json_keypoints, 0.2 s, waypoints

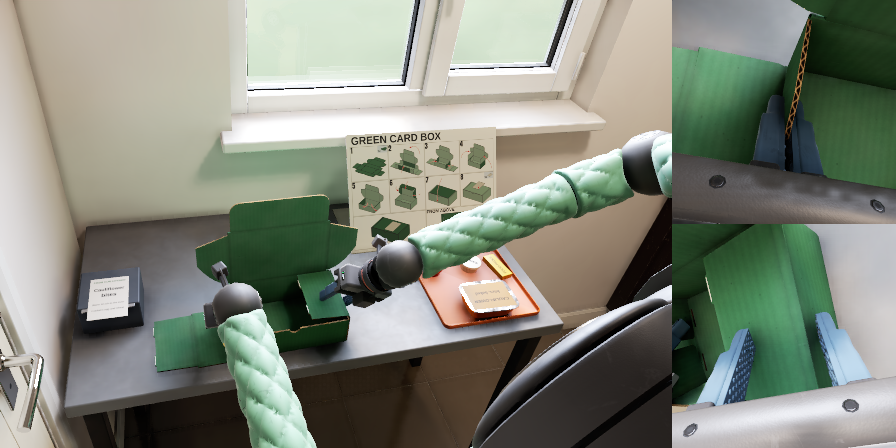R 719 -37 84, 53 26 -81, -24 -87 -44, 50. L 814 166 31, 60 -16 -79, -26 -96 0, 2. Base. Camera 60 447 926, 64 -45 -62, -51 -85 9
{"right": {"points": [655.8, -67.5, 180.9, 727.9, -6.2, 99.3, 711.1, -66.8, 68.8]}, "left": {"points": [742.7, 184.9, 125.9, 811.3, 154.8, 31.4, 817.2, 176.3, 31.5]}, "base": [0.0, 0.0, 0.000]}

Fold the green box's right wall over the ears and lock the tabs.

{"right": {"points": [671.6, -49.9, 180.5, 738.2, -2.0, 86.2, 720.4, -66.5, 66.7]}, "left": {"points": [742.1, 185.2, 123.0, 810.8, 154.9, 28.9, 816.4, 174.1, 28.9]}, "base": [0.1, 0.0, 0.000]}
